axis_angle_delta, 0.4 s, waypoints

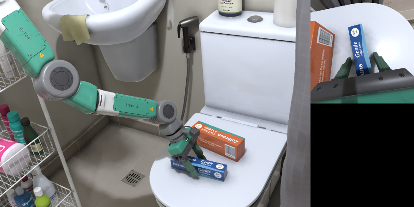R 444 250 456, 49 5 -87, 10 -99 0, 64. Camera 892 -514 1290, -51 67 -54, 83 54 -13

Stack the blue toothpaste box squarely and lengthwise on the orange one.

position: 0.1 0.0 -0.3; rotation: 0.36 0.58 -0.73 0.4
